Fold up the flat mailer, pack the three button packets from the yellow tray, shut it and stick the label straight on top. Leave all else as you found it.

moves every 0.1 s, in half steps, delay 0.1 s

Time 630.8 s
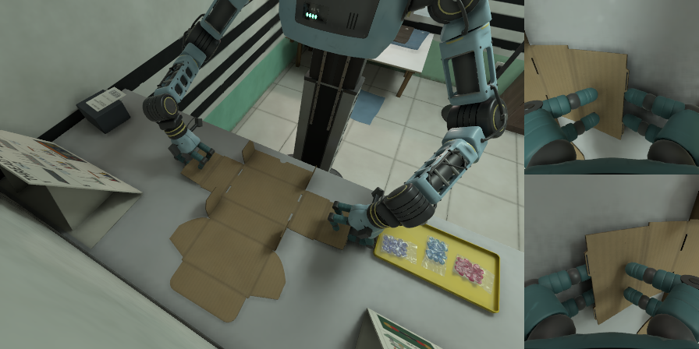C555 R451661376533593483583463457029t519478608i519523609m481523609r481478608e452604459 L555661322467593517582537457029t519522608i519477609m481477609r481523608e628603366

R504484500 L499484503r500502502
R503478501 L499478503
R503470501r500499500 L499470503500500500500
R504464503t500501499r500501499 L498464505t500499499r500499499
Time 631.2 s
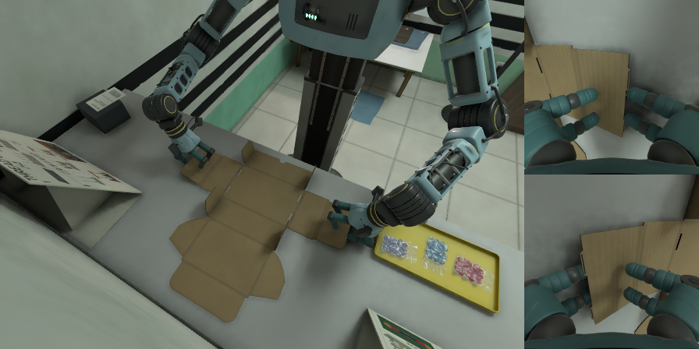C555 R452659376533593483582463457032t519475611i519523609m481523609r481475611e451604460 L554658322466593517582538457032t519525611i519477609m481477609r481525610e629602366

R505460502 L498458505
R508454498 L494454506
R511450496t500501499r500501499 L491450505
R513448495 L488450507
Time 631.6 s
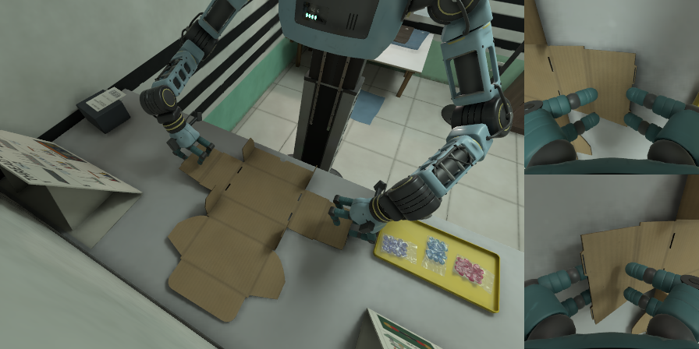C555 R452652375533593483582463457031t519476610i519523609m481523609r481476610e450603460 L554652323466593517582538457031t519524610i519477609m481477609r481524609e629601365

R511462496 L492462507t500499499
hold
R504490500
L499496503
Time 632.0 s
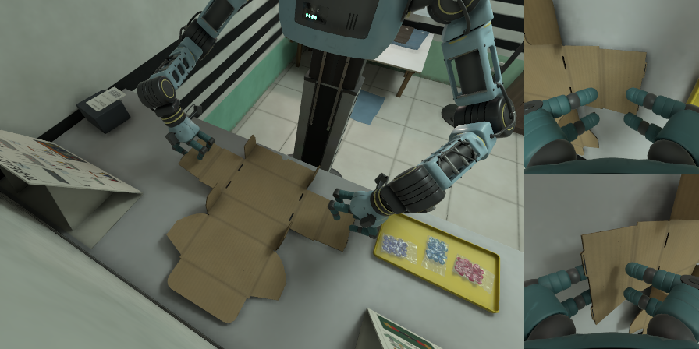C555 R454647375533593483582463457030t519477609i519523609m481523609r481476609e449602459 L553647323467593517582538457030t519523609i519477609m481477609r481524609e629600364

hold
hold
R488506507 L511506494
R475514509 L521514489
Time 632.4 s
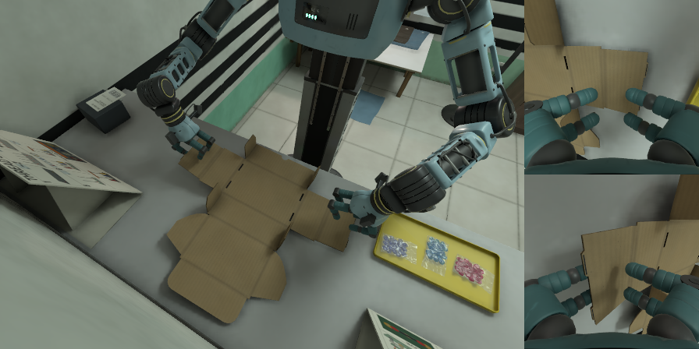C555 R454647374533593483582463457030t519477609i519523609m481523609r481476609e449602459 L552647323466593517582538457030t519523609i519477609m481477609r481524609e629600364

R464520513500498500500 L529520482
R461520512 L531522481500498500500
R471514509 L524516485
R483508507
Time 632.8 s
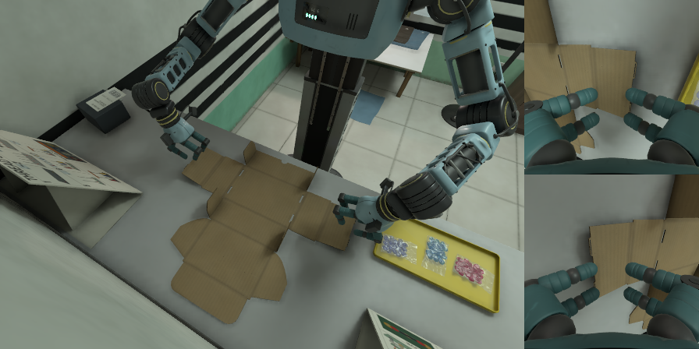C555 R449650376534593483583462458030t519477609i519523609m481523609r481477609e449602460 L556649321466593517582538457030t519523609i519477609m481477609r481524609e630600364

L508502498
hold
hold
hold
R503514505 L501514506
